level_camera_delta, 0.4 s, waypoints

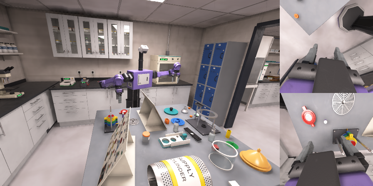R -195 442 1081, 0 100 -1, 38 -1 -93, 94. L 490 334 1545, 0 100 0, -83 0 55, 58. Base. Camera 646, 1 32 95, 100 -4 0

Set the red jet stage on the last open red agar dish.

R530634604502483500500 L500500500 B500500500
